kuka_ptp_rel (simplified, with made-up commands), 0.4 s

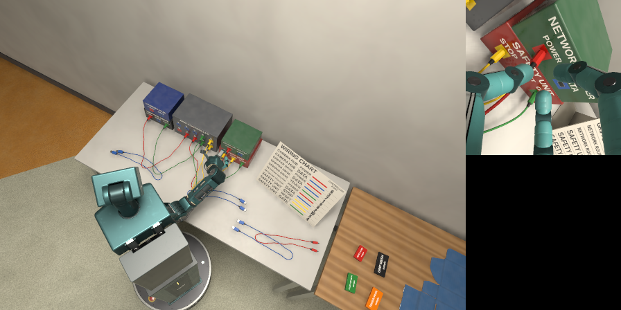R joints 87 21 99 46 -97 33, 236 -536 966, 39 -78 -50, -66 -61 44, 25, tips 0 -21 152, 18 10 152, -18 11 152. Torso joints 680. Base. Camera -364 -35 2449, 34 -33 -88, -58 -81 8

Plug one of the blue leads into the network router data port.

PTP_REL {A1 -0.66, A2 -2.14, A3 7.77, A4 -3.98, A5 1.78, A6 11.85}
GRIP(26.9)
SET_index({index_x 0.8, index_y 1.2, index_z 0.0})
